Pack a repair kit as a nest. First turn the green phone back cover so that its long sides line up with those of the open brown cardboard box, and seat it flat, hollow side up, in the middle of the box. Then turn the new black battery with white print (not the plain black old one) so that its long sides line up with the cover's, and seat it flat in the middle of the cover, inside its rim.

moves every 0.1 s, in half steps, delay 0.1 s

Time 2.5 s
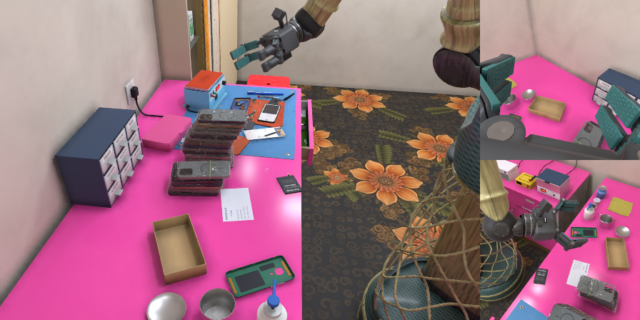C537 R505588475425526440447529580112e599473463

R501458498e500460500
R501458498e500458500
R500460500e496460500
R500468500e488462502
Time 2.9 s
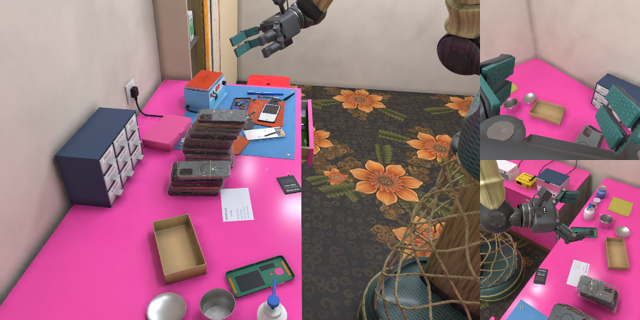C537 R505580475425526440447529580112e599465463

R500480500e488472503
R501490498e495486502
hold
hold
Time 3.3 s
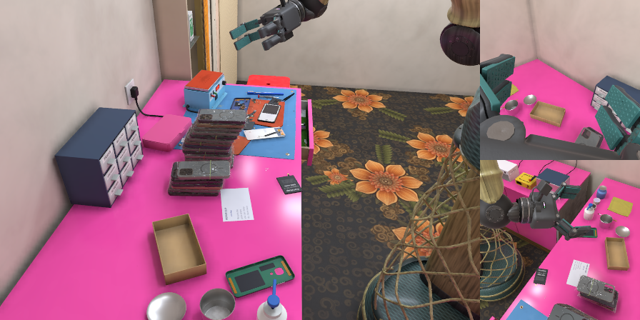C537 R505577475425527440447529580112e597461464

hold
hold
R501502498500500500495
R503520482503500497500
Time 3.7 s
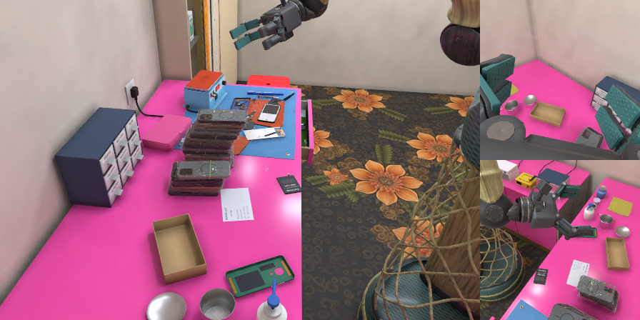C537 R505577475425526440447529580109e597461464

R508544462507502494491
R510566441510502491500
R511580429513502490492
R512584427514502488500e482542414
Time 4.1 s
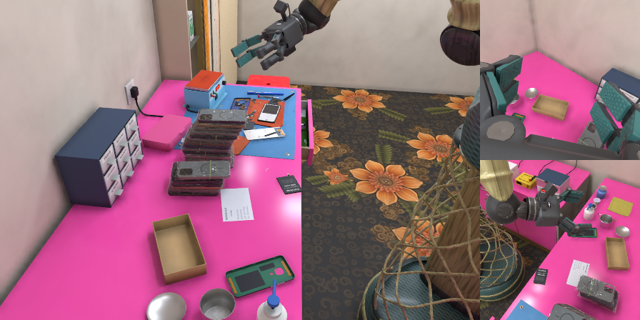C537 R507590464426535443449526582094e593467451

R514586428514502488491e488544412
R514586428515502489500e490548411
R514586428515502489492
R514584428514502488500
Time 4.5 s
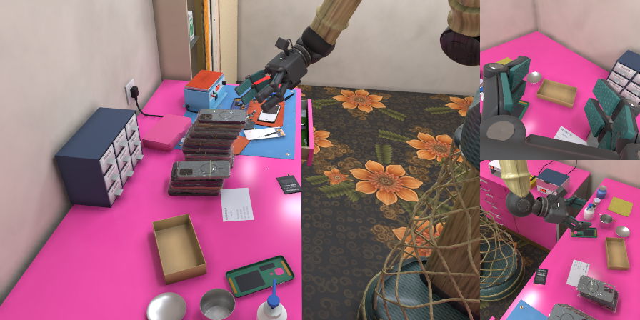C537 R509609448428547449453521585078e590478431

R514586426514502488491
R514586428514504488500e509552423
R514584428514504488492e499532461
R513584429514502488500e496528470
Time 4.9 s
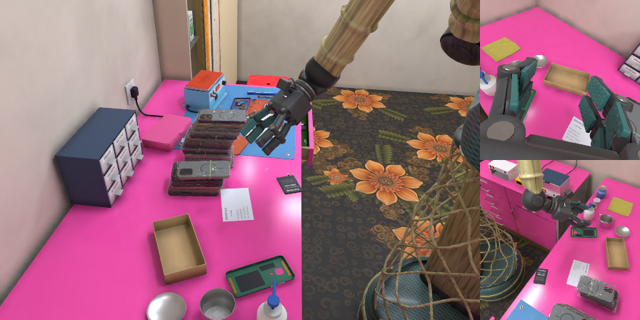C537 R512628432431557456456516589063e591488416

R513586429514502487493e488528477
R513586429514502487500e491538466
R513584429514502488493e499548452
R514588432514502488500e490548463
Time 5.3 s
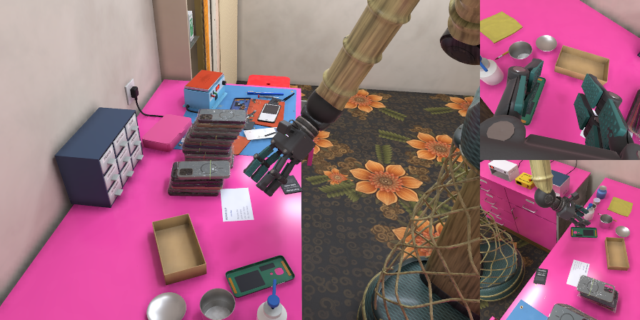C537 R515647417436568463459511591050e589497407

R512590436514502488495e489552465
R510592441514502488500e497562451
R510594441514502488497e505572441
R511594444514502488500e492568457
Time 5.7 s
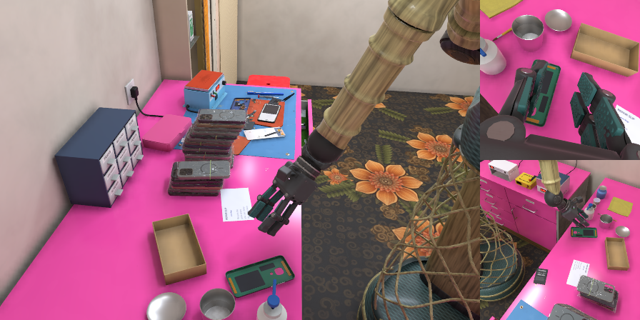C537 R517667404442576472461505592042e588511397

R510590452513502490500e481562474
R505570467509502493500
R506548476507500494500
R506522487
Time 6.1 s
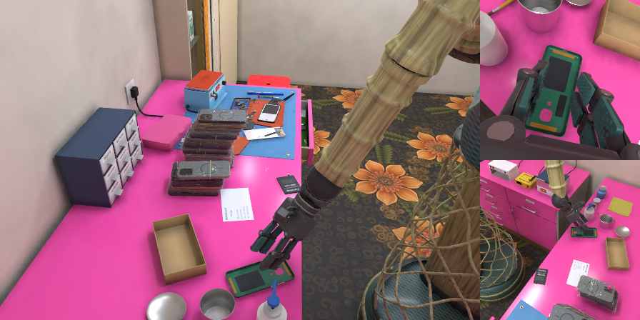C537 R518683396446582478463500593042e587522391

hold
R501500503
hold
R498502499
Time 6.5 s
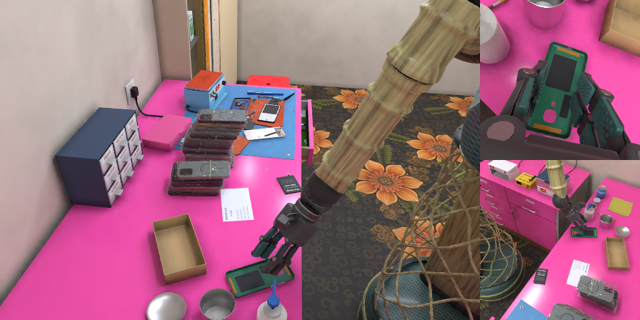C537 R518684395446582478462500593042e587523391

R488516497500502500500
R477532499500504500500
R472542499500504500500
R477542497e474538500
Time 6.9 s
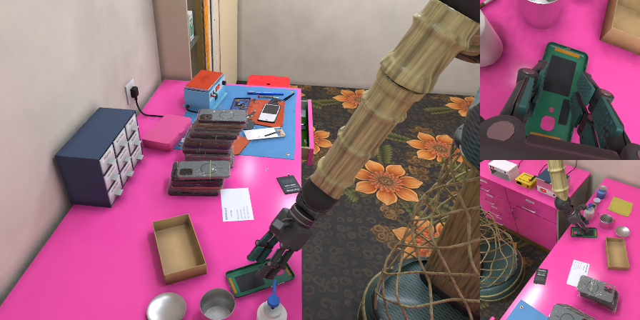C537 R514690395446582480464500593042e583529390

R488530497500502500500e480528502
R497518501500502500521e493518497
Re499510497
hold
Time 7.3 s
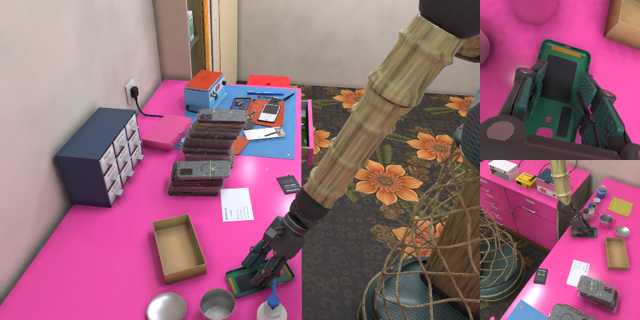C537 R513694395446582480465500594059e581533390

hold
hold
hold
R500478500500494500500
R497454501500486500500
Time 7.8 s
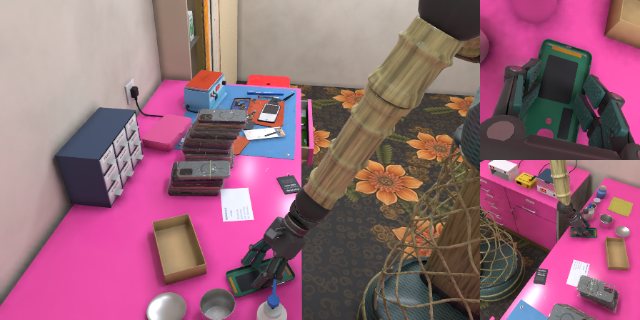C537 R513694395446582480465500594060e581532391

R492440503500476500500
R489440504500466500500
R482450506500462500500
R475460509500462500500e451454575
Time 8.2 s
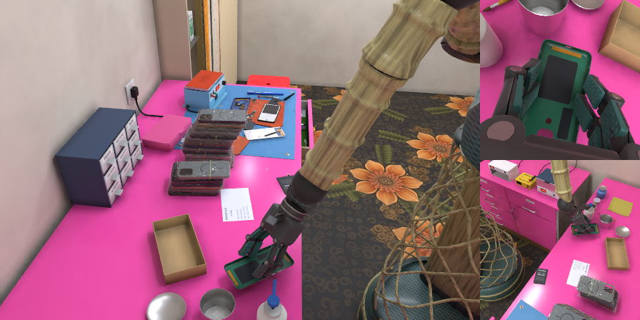C537 R511682395451582470447499585060e575519402

R467472512501460498500e448472571
R459480515498460499500e450488561
R451490518498462499500e450502557
R447498521501462498500e440506570
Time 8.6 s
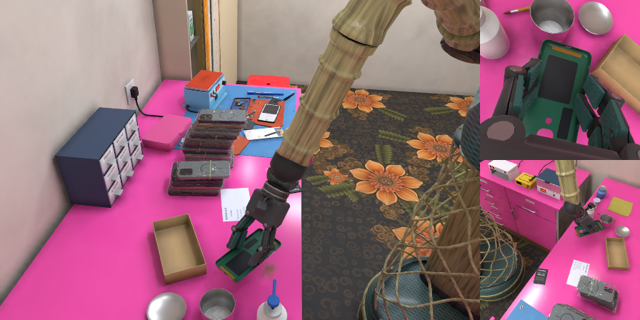C537 R503677398462582457425500566060e564516415

R447500523500462500500
R447500523500462500500
R447502523500460500500
R446500520500460500500
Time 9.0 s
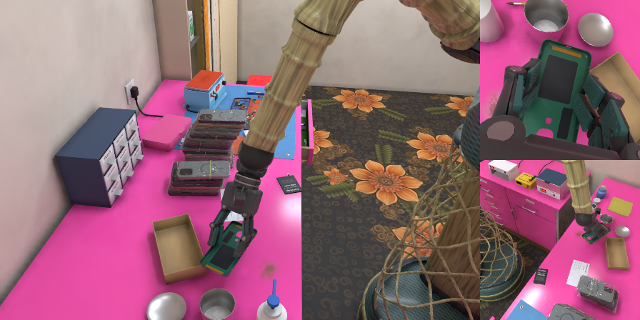C537 R491677403476582448409500542060e551519432

R447500521500462500500
R447500521500462500500
R447500521500462500500
R446500520500462500500
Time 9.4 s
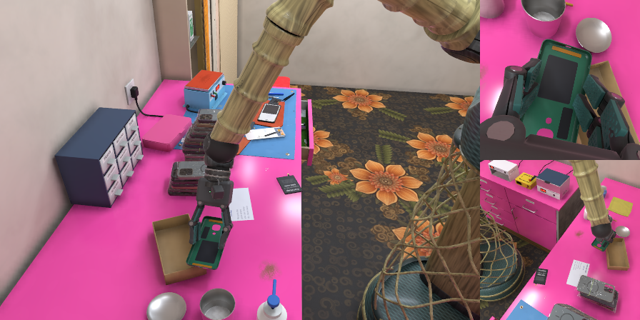C537 R480677407492582443401500514060e545527437

R447504521500462500500
R449508522500462500500
R450512520500462500500
R454516517500466500500
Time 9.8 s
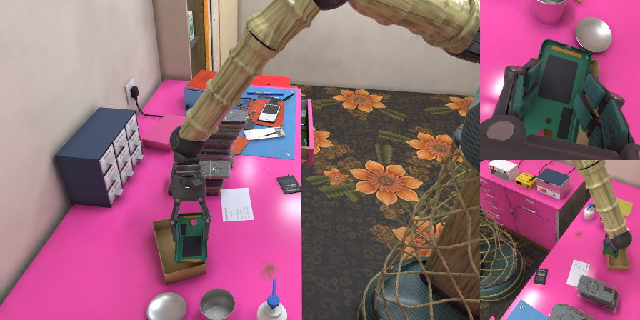C537 R468678412509582443401500485060e539540439

R466516514499474502500
R478510510499482502500
R490502502
hold
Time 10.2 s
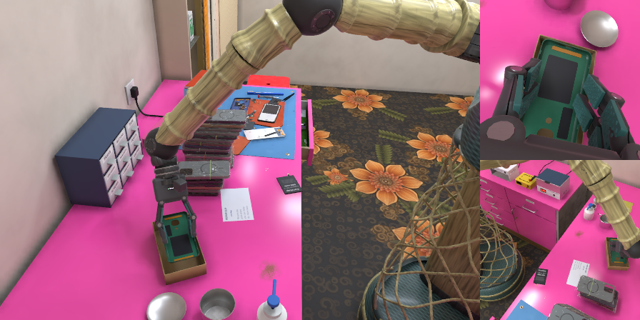C537 R461681415519582446405500468060e536548441

hold
hold
hold
hold
hold
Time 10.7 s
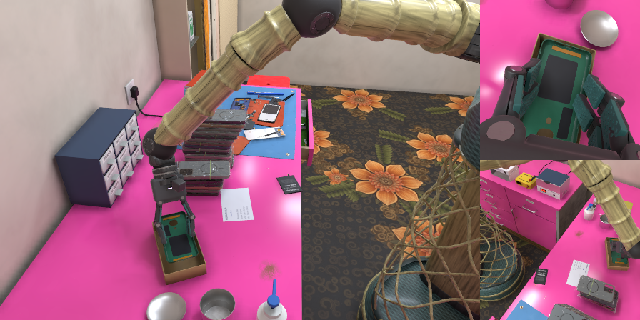C537 R461681415518582446405500468060e536548441

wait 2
R504516495500498500500
R506534492
R503546493
R499544497
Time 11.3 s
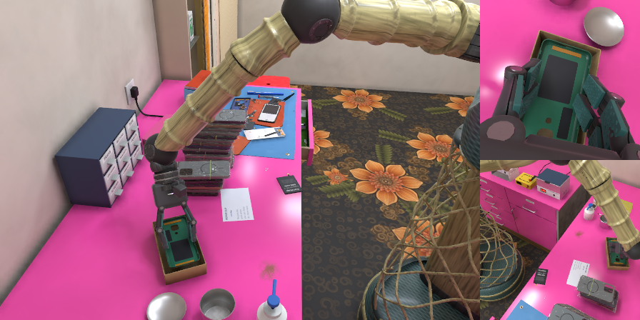C537 R462687413519582446406500467060e535553440

R501536503
R502524501
hold
R501502498
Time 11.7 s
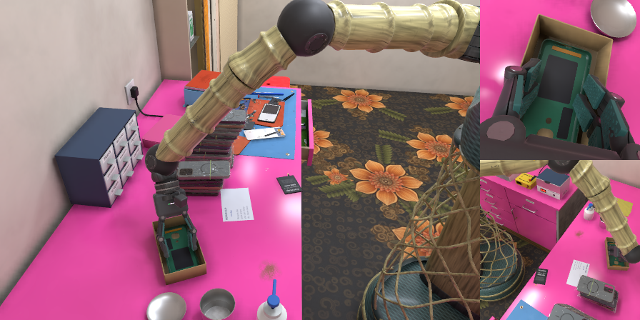C537 R462693414519582446406500467060e534558440

R500500500
hold
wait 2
R500500500500500500490
R500500500500500500490
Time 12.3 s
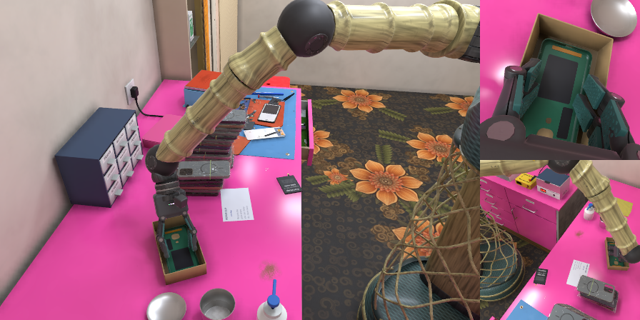C537 R462693414519582446406500467060e534558440

R502500501500500500490
R501502498500500500490
hold
hold
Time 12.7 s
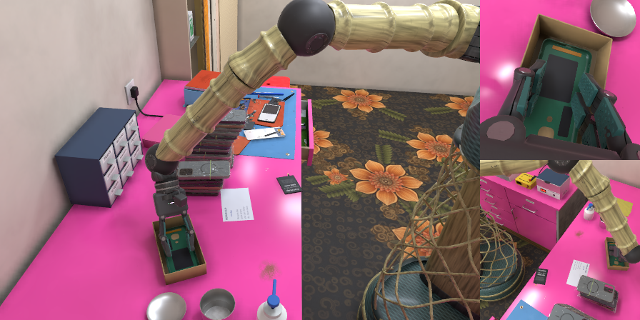C537 R462693414519582446406500467046e534558440

hold
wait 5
R503492497
R503472497
R504442502500502500503e507448503
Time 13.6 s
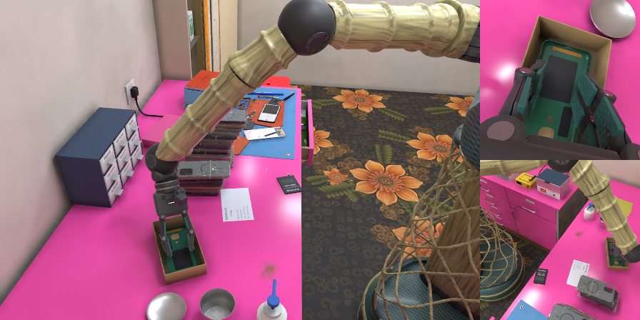C537 R462691414519582446406500467046e535556440

R507412505500508500500e515418504
R517406516502518501506e524398504
R532418527502528501500
R548442540501536498506
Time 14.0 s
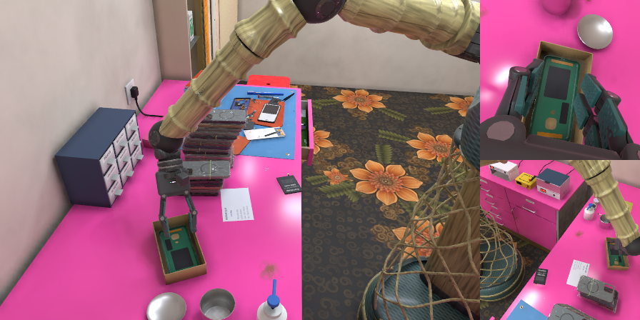C537 R465673417511582444402500480054e539535441

R560468552501538498500
R569488562503538499506
R574498566503536499500
R578500568501536498506
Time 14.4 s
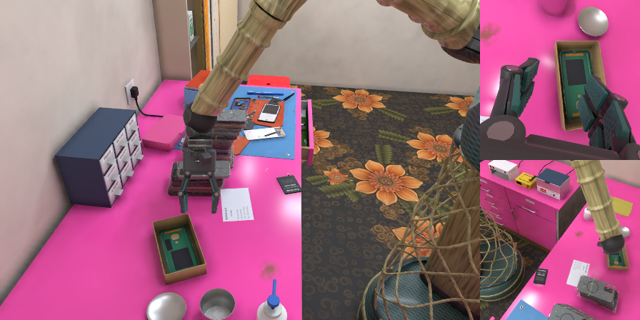C537 R479669429495583444400500508065e544518448

R578502568501536498500
R576502567501536498506
R576502567503538497500
R578502568503538497507
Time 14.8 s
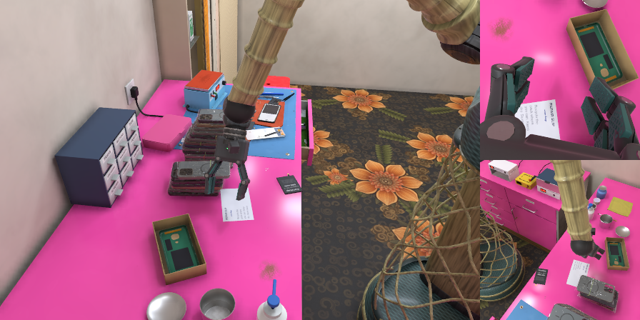C537 R496669444481583448407501536077e547508458

R578502566503536499500
R578504568501536498506e512492477
R578504568501536498500e518514418
R576504565503538499506e521536379
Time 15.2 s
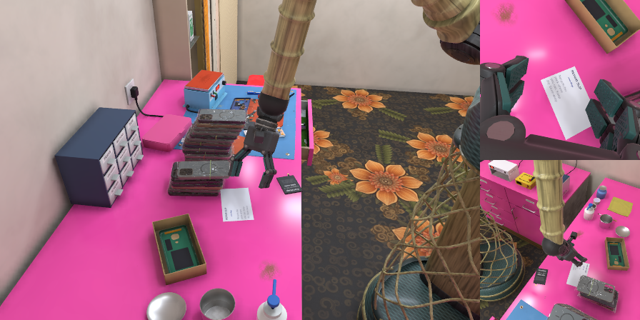C537 R513670459468584456420502560089e550506453

R575504563503538499500e521554370
R575506565503536499506e512556401
R574510566501536498500e499548447
R569520562501538498504e488552471
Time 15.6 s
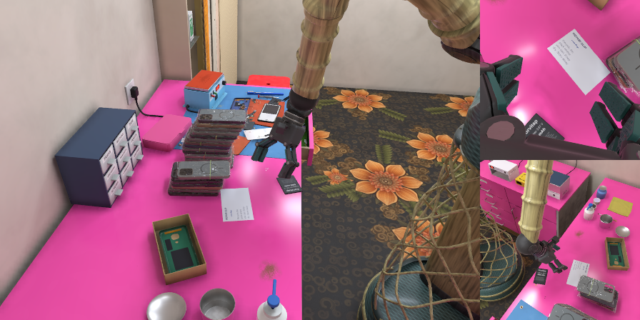C537 R529671474458585467440501580100e552516433

R564532558503538499500e479564478
R554548547502536501500e472582475
R546564539502536501500
R536568533501530498500
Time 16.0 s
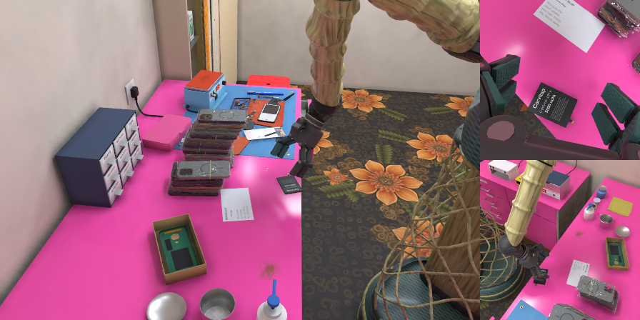C537 R541680484451585481464500593104e546533429

R523552523501522498500
R515530511500514500500
R507510503
hold
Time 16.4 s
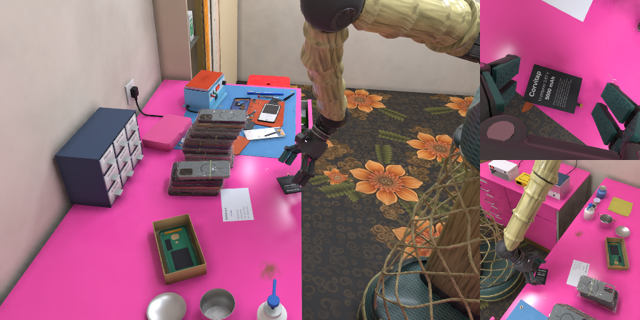C537 R544688488450585487475500597104e543542430

R500500500
hold
hold
R492512492e497504501
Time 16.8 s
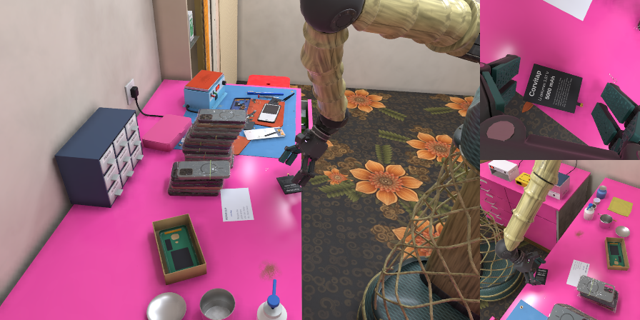C537 R544688488450585487475500597104e543542430

R483524488500502500500
R482532490
R488532493
R495524496
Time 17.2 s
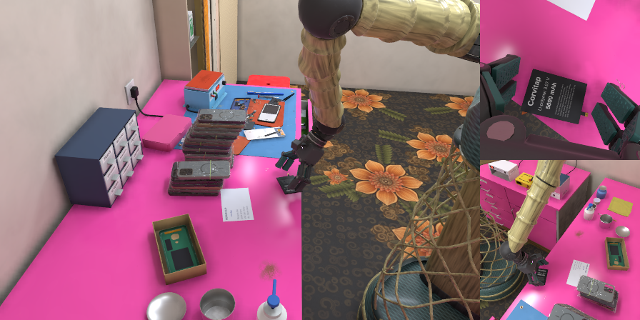C537 R541694486450585487476500597104e542547429

R501514498500500500476
hold
R500498500
R498500499500500500500
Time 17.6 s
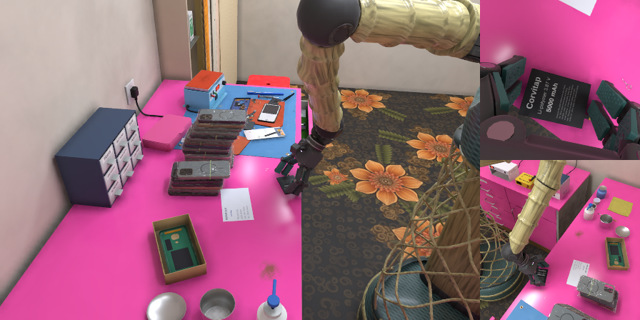C537 R541695486450586488476500597085e542548428

hold
hold
hold
hold
R494478498e506472502
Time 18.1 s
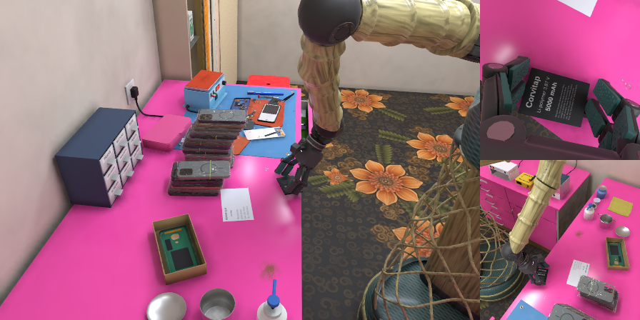C537 R541695486450586488476500597086e542548428

R490450493e516438503
R485422485500498500500e531400498
R478406475e548384494
R459416463502498501500e557386488
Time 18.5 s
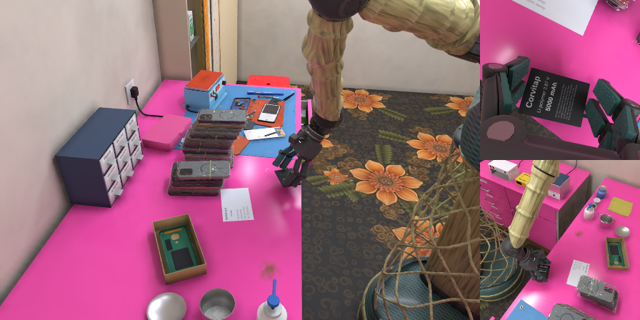C537 R538681483450586487475500597086e548530428

R438438447500496500500e556406485
R423466437e546436483
R421486431500498500500e533462484
R420498429e523480486
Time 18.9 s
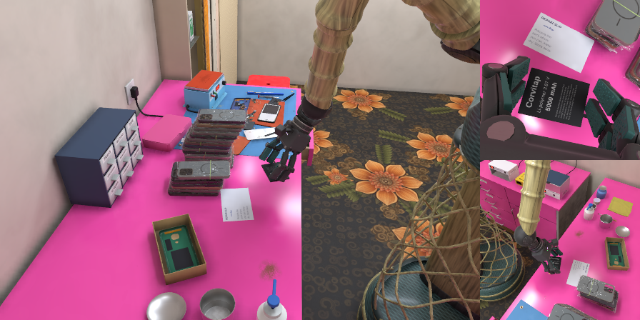C537 R523672470450586486473500596086e558515425

R420500429500498500500e517486490
R420500429500496500500e511490494
R419498430e505494498
R420500429499498502500e499498502
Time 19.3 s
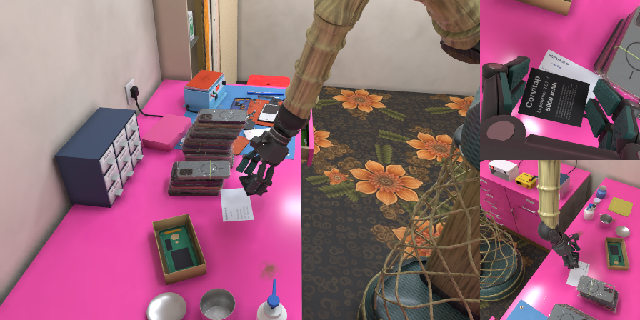C537 R505673455451586486472500596086e561512424

R420500429499498502500e496502505
R420500429e492504508
R419500430500498500500e488506512
R420498429500496500500e482510516
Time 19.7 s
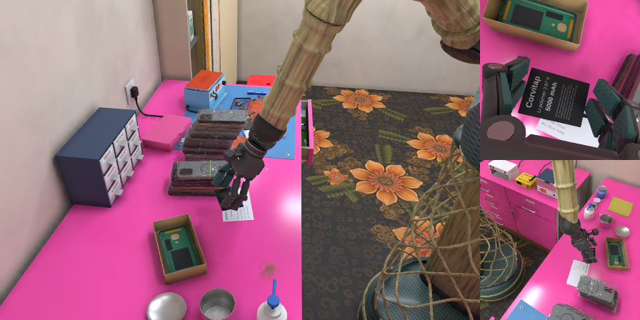C537 R487673439451586485470500595086e559513425

R419500430e479512519
R421502431499498502500e473520521
R422508432499498502500
R425522435499496502500
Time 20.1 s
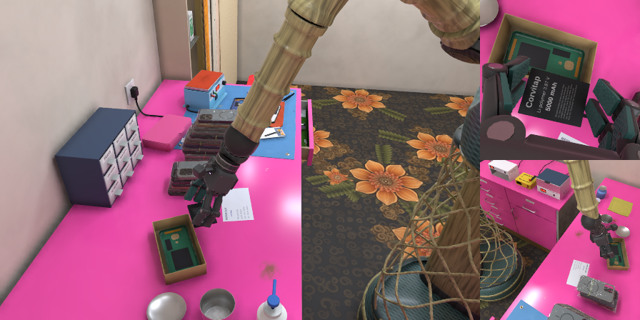C537 R470674424451586484469499595086e553517430

R436536442
R453538458
R470528474
R488514488
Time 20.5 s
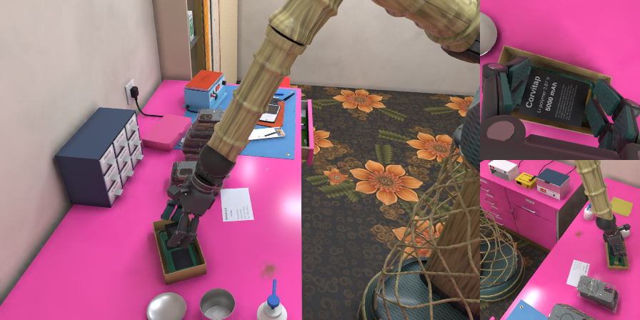C537 R458682415451586484468500595086e547528431

R500504496500498500500
hold
hold
R504518500
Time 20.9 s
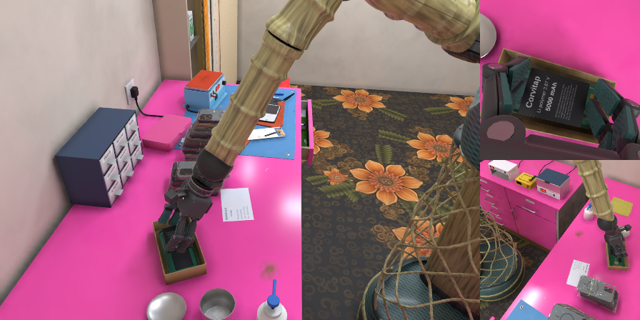C537 R458682414451586483467499594086e547528431

R507536499
R505546498
R501544498
R502536501
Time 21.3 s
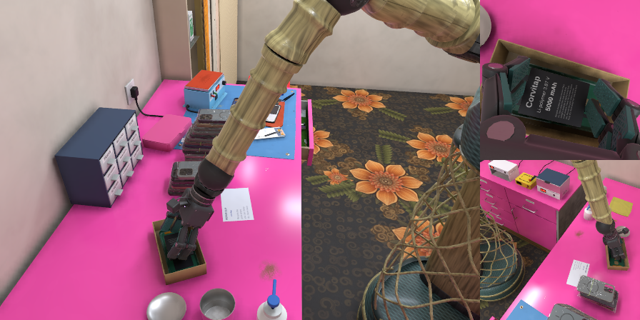C537 R459691414451586483467499594086e546536427

R502524501
R501510498
hold
hold
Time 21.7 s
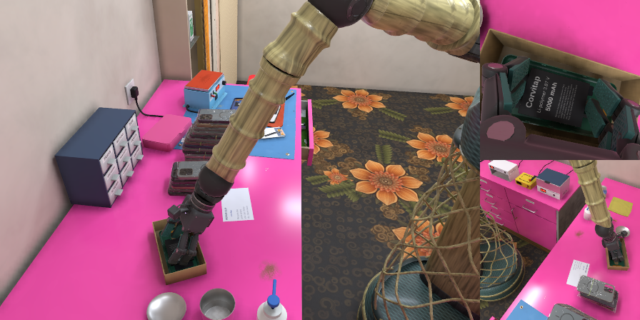C537 R459694414451586483467500594086e546539426

hold
hold
R502500501500500500513
hold
hold
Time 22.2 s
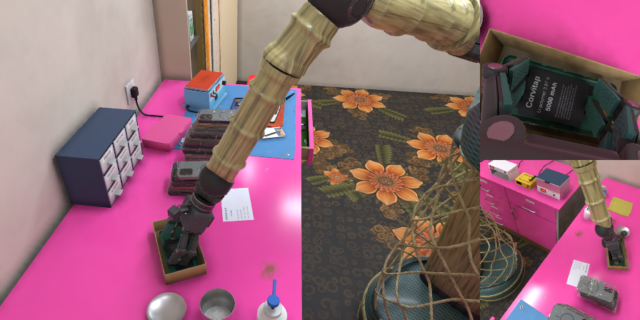C537 R459694414451586483467500594096e545539426

hold
R501496498
R501476498
R502452501
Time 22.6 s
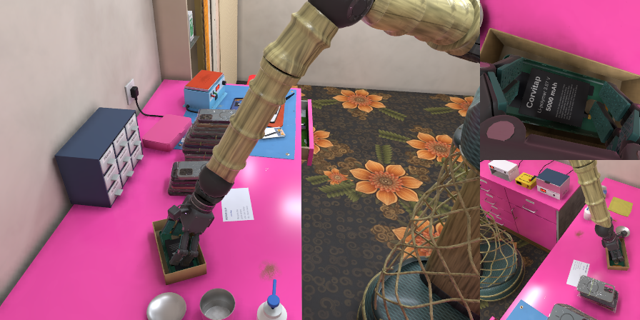C537 R459693414451586483467500594099e546538426

R506422502e511430531
R514404504500500500510e517412538
R528402510
R543414516500500500513
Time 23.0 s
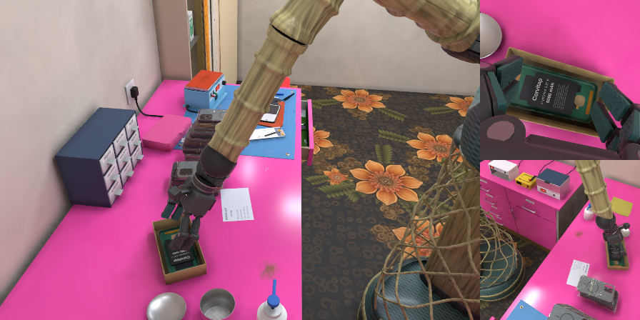C537 R462674415451585483467500594107e550520432

R539436515
R527458509
R514480504
R504494502
